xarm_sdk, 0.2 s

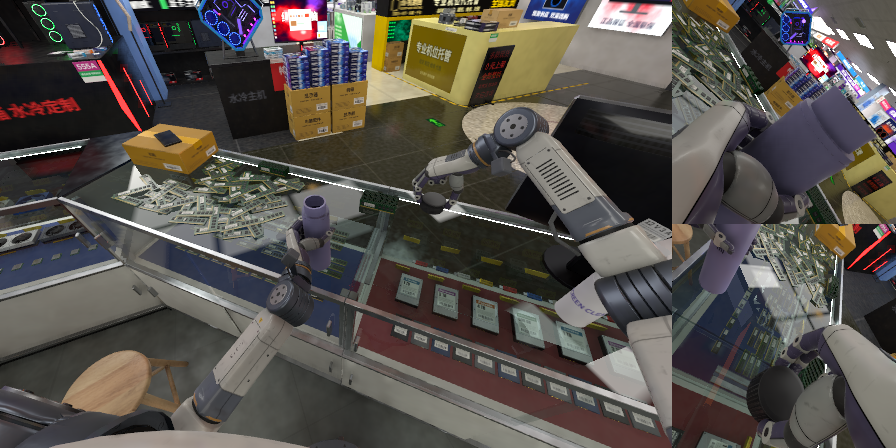R 655 -119 1165, 1 0 -100, 25 97 0, 53, tips 15 11 124, 24 78 126, 6 78 126, -10 42 56, -22 42 51. L 565 149 1110, 87 -49 -6, -49 -87 0, 45, tips 15 -15 124, 22 -74 125, 4 -75 125, -13 -77 121, -27 -83 109. Head 12 45. Camera 130 17 1565, 69 15 -71, 21 -98 0
right.set_servo_cartesian([654.6, -119.4, 1164.8, 180.0, 0.3, 165.7])
right.set_gripper_position(465)
right.move_thumb(15.1, 10.7, 124.3)
right.move_index(23.5, 78.1, 125.6)
right.move_middle(6.0, 78.5, 125.7)
right.move_ring(-10.1, 42.0, 56.1)
right.move_little(-22.1, 42.2, 50.6)
left.set_servo_cartesian([565.0, 148.7, 1109.8, -176.2, -86.5, -33.4])
left.set_gripper_position(397)
left.move_thumb(15.2, -14.6, 123.7)
left.move_index(21.8, -74.3, 125.0)
left.move_middle(4.2, -74.7, 124.9)
left.move_ring(-12.5, -77.2, 121.3)
left.move_little(-27.3, -83.1, 108.6)
head.move(12.1, 45.0)

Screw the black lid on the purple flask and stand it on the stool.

right.set_servo_cartesian([631.6, -98.7, 1190.8, 180.1, -0.1, 179.7])
right.set_gripper_position(335)
right.move_thumb(16.1, 22.3, 123.5)
right.move_index(22.9, 72.0, 125.0)
right.move_middle(6.1, 71.3, 124.3)
right.move_ring(-10.5, 41.4, 56.9)
right.move_little(-21.4, 41.3, 50.9)
left.set_servo_cartesian([555.1, 108.7, 1109.8, -176.2, -86.5, -38.4])
left.set_gripper_position(269)
left.move_thumb(17.6, -52.7, 113.6)
left.move_index(21.2, -53.5, 119.9)
left.move_middle(4.9, -59.6, 119.3)
left.move_ring(-11.7, -71.3, 120.5)
left.move_little(-27.4, -80.7, 108.9)
head.move(12.2, 45.0)
